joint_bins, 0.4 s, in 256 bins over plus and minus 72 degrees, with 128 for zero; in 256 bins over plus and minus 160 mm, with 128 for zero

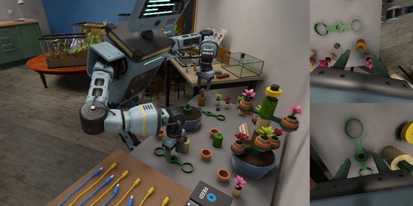R joints 99 54 -81 107 74 -84 55, 488 -281 736, 0 -1 -100, 5 100 -1, 64. L joints 134 62 -107 133 -90 81 -39, 386 257 836, -1 0 -100, -95 32 1, 64. Torso joints 332. Base. Camera 800 -826 1373, -52 69 -50, 81 59 -2

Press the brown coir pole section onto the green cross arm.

125 127 127 126 125 131 127 150 128 128 128 128 128 128 128 148 128 128 128 128
